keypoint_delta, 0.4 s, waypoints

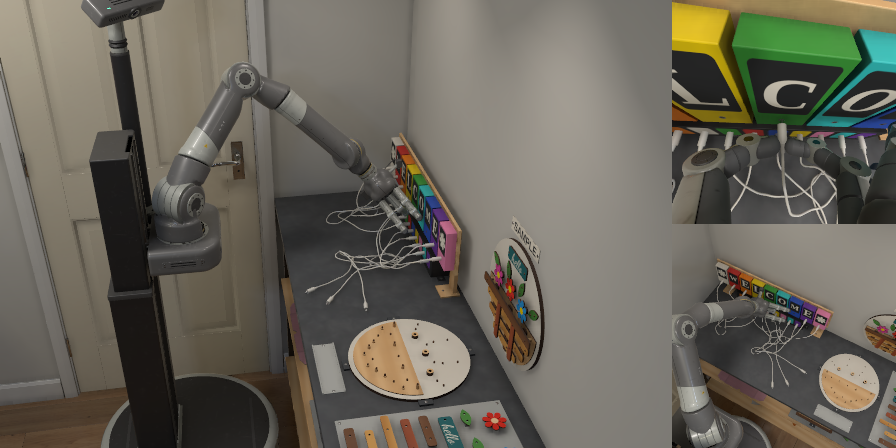R 218 1172 2092, 67 74 2, 13 -9 -99, 4, tips 0 -17 158, 30 127 155, 0 11 160, -30 125 157. Base. Camera 2144, 0 50 86, 100 1 0

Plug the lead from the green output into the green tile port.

R509502502501500495500500504t500520486i500500500m500472480r500502498 B500500499
